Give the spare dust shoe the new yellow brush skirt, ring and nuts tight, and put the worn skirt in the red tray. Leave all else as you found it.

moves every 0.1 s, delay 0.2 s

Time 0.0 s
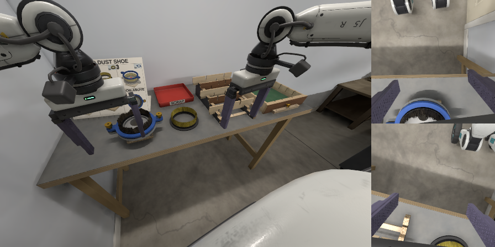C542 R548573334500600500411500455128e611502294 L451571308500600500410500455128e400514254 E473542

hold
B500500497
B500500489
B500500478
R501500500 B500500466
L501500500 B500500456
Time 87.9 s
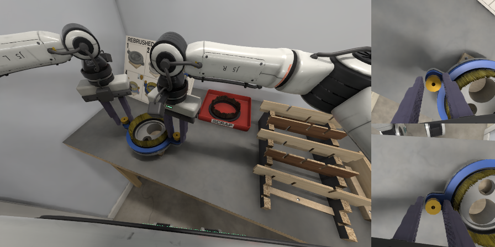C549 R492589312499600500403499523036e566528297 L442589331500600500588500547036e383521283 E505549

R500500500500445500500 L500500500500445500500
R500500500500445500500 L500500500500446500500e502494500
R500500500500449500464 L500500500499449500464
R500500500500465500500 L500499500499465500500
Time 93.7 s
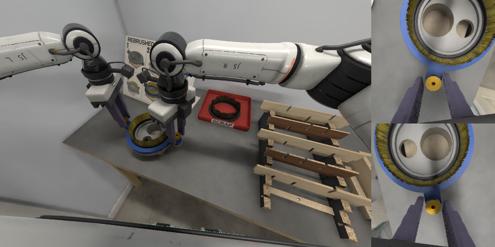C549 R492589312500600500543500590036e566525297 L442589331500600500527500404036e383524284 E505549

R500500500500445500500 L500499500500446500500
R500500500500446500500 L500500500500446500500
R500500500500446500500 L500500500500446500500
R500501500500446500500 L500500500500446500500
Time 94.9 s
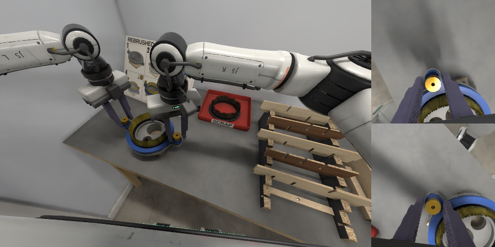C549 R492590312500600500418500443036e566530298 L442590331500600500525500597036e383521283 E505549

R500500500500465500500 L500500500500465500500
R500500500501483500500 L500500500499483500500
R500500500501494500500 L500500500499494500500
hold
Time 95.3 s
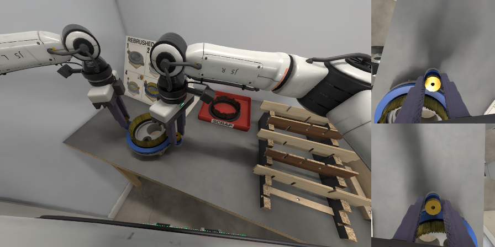C549 R493590312500600500449500414026e566530298 L442590331500600500481500598026e383521283 E505549

hold
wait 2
R499500500500523500500 L500500501500523500500e501497500
R499500500500547500500 L500500501500546500500
R499500500500554500500 L500500501500554500500
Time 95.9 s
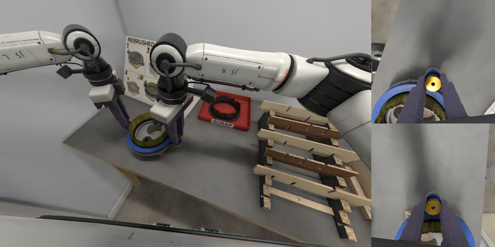C549 R492590312500600500439500421025e566530298 L442590331500600500494500600026e383520283 E505549

R500500500500554500500 L500500500500555500500
R500500501500554500500 L500500500500555500500
R500500501500555500500 L500500500500555500500e499500499
R500500501500555500500 L500500500500555500500
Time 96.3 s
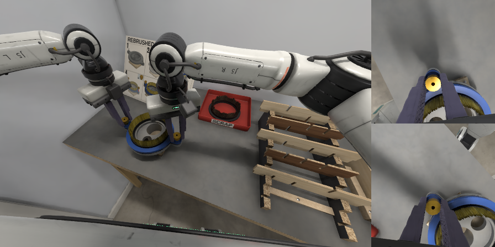C549 R492589312500600500400500492025e566529297 L442589330500600500570500572026e383522284 E505549

R500500501500555500500e502493499 L500500500500555500500
R500500501500555500500 L500500500500554499500
R500500501500554500500 L500500500500554499500
R500500501500554500500 L500500500500555500500
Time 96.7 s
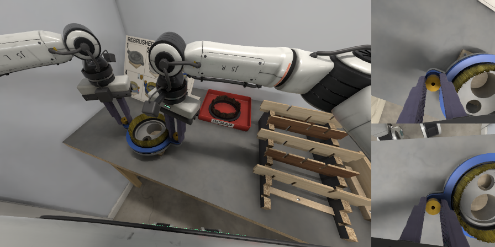C549 R492589312500600500435500576025e566527297 L442589331500600500599500486025e383522284 E505549

R500500500500555500500 L500500500500555500500e500499500
R500500500500555500500 L500500500500554500500
R500500500500554500500 L499500500500554500500
R500500500500554500500 L499500500500555500500
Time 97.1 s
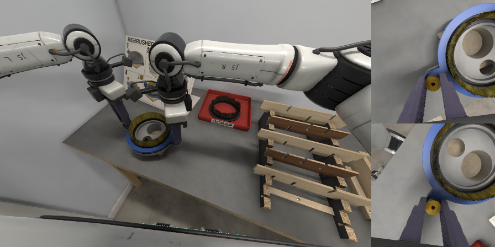C549 R492590312500600500502500600025e566525297 L442590331500600500564500423025e383523284 E505549

R500500500500555500500 L499500500500555500500
R501500500500555500500 L499500500500554500500e501501501
R500500500500554500500 L499500500500554500500
R500500500500554500500 L499500501500555500500
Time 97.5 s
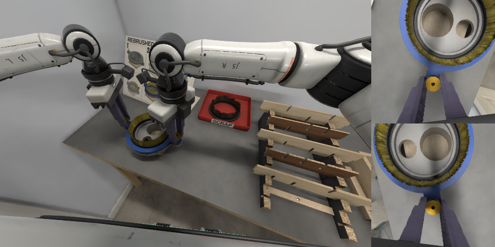C549 R492590312500600500576500565025e566524297 L442590330500600500486500401025e383525284 E505549

R500500500500555500500 L499500501500555500500
R500500500500555500500 L499500501500554500500e501500501
R500500499500554500500 L499500501500554500500
R500500499500554500500 L499500501500554500500
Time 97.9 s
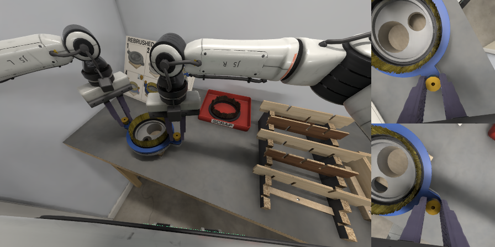C549 R492590312500600500599500488025e566522297 L442590330500600500417500444025e383526284 E505549

R500500500500555500500 L499500501500554500500
R500500500500555500500 L500500501500555500500e500500500
R499500500500551500511 L500500501500552500511
R499500500500535500500 L500500501500535500500
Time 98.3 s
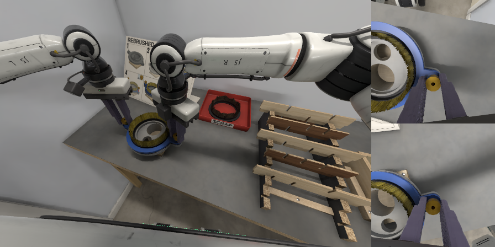C549 R493590312500600500549500413025e566519296 L442590331500600500406500533025e383526284 E505549

R499500500500517500500 L500500501500517500500
R499500500500506500500 L500500500500506500500
hold
hold
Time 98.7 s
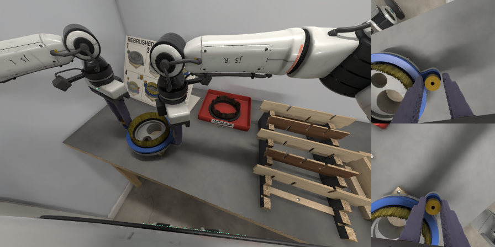C549 R492590312500600500526500404036e566517296 L442590331500600500417500555036e383527284 E505549

hold
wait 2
R500500500500477500500 L500500500500477500500
R500500500500454500500 L500500500500454500500
R501500500500446500500 L500501500500446500500e500495499
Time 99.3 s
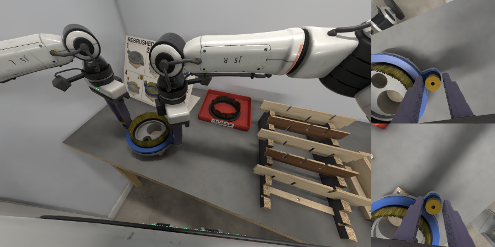C549 R492590312500600500549500413036e566518296 L442590331500600500406500533036e383527284 E505549

R501500500500446500500 L500500500500445500500
R500500500500446500500 L500499500500446500500
R500500500500445500500 L500500499500446500500
R500500500500445500500 L500501500500445500500
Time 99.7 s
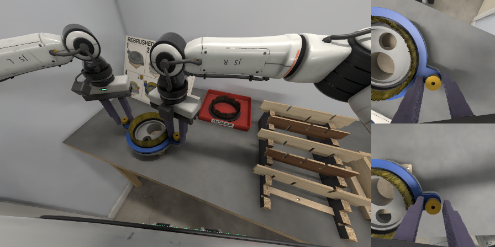C549 R492589312500600500594500467036e566521296 L442589331500600500407500462036e383525284 E505549

R500500500500446500500 L500500500500445500500e500498500
R500500500500446500500 L500500500500446500500
R500500500500445500500 L500500500500446499500e500496499
R500500500500445500500 L500500500500445499500
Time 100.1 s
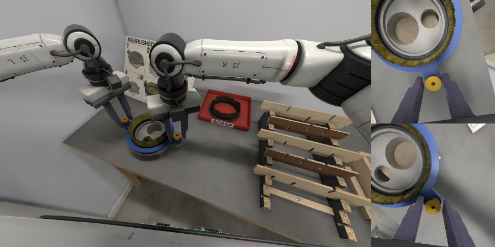C549 R493590312500600500582500557036e566524297 L442590331500600500476500403036e383525284 E505549

R499500500500446500500 L500499500500445500500
R500500500500446500500 L500500500500446500500
R500500500500445500500 L500500500500446500500e500495499
R500500500500445501500 L500500500500445500500
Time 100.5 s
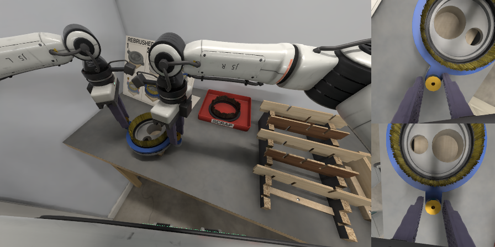C549 R492590312500600500523500597036e566525297 L442590331500600500547500412036e383524284 E505549

R500500500500446500500 L500500501500445500500
R500500500500446500500 L500501500500446500500
R500500500500446500500 L500500500500446500500
R501500500500446500500 L500500500500446500500e500496499
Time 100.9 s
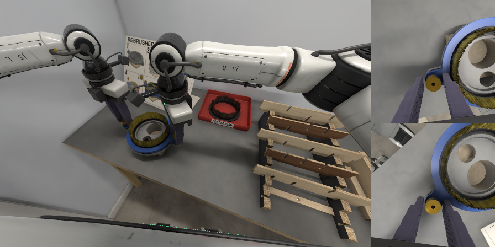C549 R492589312500600500443500582036e566527297 L442590331500600500597500476036e383523284 E505549

R500500500500445500500 L500500500500446500500
R499500500500445500500 L500499500500445500500
R499500500500446499500 L500500500500445500500
R500500500500446499500 L500500500500446500500e500495499
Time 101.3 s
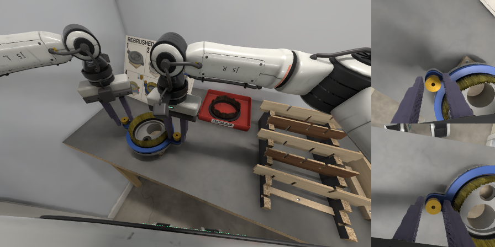C549 R492589312499600500401499513036e566529297 L442589331500600500583500556036e383522283 E505549

R501500500500445500500 L500500500500446500500
R501501500500445500500 L500500500500445500500
R500501500500449500464 L500500500500449500464
R499500500500465500500 L499500500500465500500
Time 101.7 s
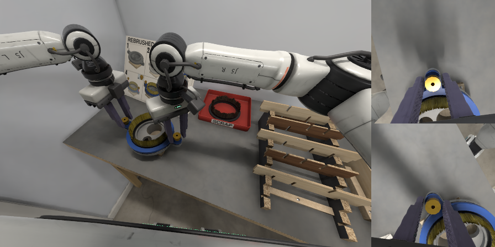C549 R492590312500600500431500428036e566530298 L442590331500600500505500600036e383521283 E505549

R500499500500483500500 L500500500499483500500
R500500500500494500500 L500500500499494500500
hold
hold
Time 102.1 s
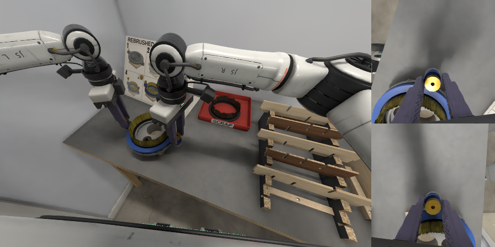C549 R492590312500600500451500413025e566530298 L442590331500600500480500598025e383521283 E505549

hold
R500500500
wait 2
R500500500500523500500 L500500501501523500500
R500500500500546500500 L500500501501546500500e500500500
R500500500500553500500 L500500501501553500500
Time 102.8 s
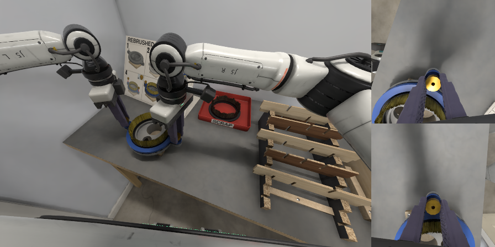C549 R492590312500600500439500421025e566530298 L442590330500600500494500600025e383521283 E505549

R500500500500554500500 L500500501501554500500
R500500500500554500500 L500500500501554500500
R500500500500554500500 L500500500501554500500e499501499
R500500500500554500500 L500500500500554500500
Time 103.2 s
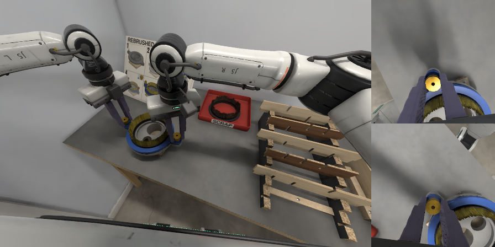C549 R492590312500600500400500491025e566529297 L442590330500600500569500572025e383522284 E505549

R500500500500554500500 L500500500500554499500
R500500500500554500500 L500500500500554499500
R500500500500554500500 L500500500500554499500e499501499
R500500500500554500500 L500500500500554499500
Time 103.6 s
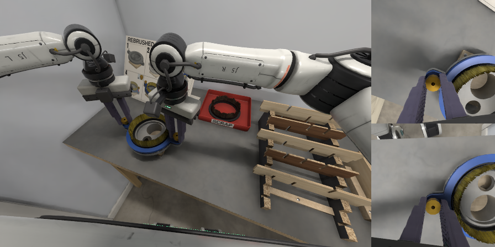C549 R492590312500600500426500567025e566528297 L442590331500600500600500498025e383523284 E505549

R500500500500554500500 L500500500500554499500
R500500500500554500500 L500500500500554499500
R500500500500554500500 L500500500500554499500e499500499
R500500500500554500500 L499500500500554500500
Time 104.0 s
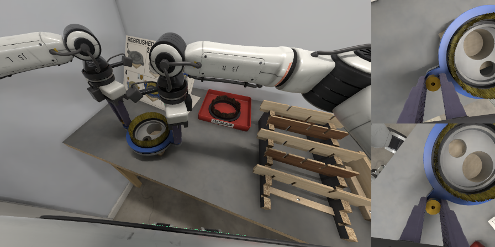C549 R492590312500600500510500600025e566527297 L442590330500600500558500419025e383524284 E505549

R500500500500554500500 L499500500500554500500
R500500500500554500500 L499500500500554500500
R500500500500554500500e500492499 L499500500500554500500
R500500500500554500500 L499500501500554500500
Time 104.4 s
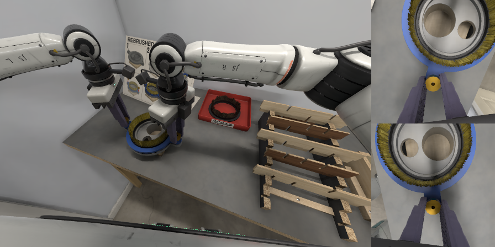C549 R492590312500600500573500568025e566525297 L442590330500600500490500401025e383525284 E505549

R500500500500555500500 L499500501500554500500
R500500500500555500500 L499500501500554500500e500500500
R500500500500551500500 L499500501500551500500
R500500500500532500500 L499500501500532500500
